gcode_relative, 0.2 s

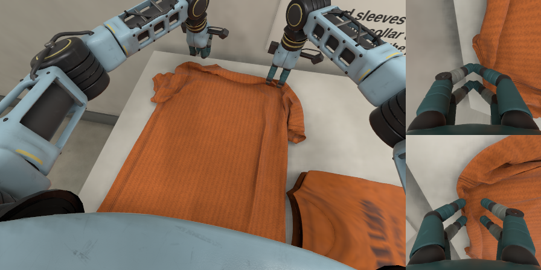R 630 -130 862, 10 -2 -100, -97 23 -10, 25, tips 19 -20 131, 19 20 131, -19 20 131, -19 -20 131. L 687 131 889, 41 -5 -91, -91 10 -41, 0, tips 18 5 130, 19 -5 131, -19 -5 132, -19 5 131. Base. Head 12 60. Camera 120 13 1308, 48 10 -87, 20 -98 0

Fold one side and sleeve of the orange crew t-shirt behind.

T1 G91 G1 X8.3 Y14.3 Z8.0 A0.0 B-1.2 C-6.1 S23.9
T2 G91 G1 X3.0 Y-5.9 Z-7.3 A-0.1 B-1.1 C-0.2 S0.0
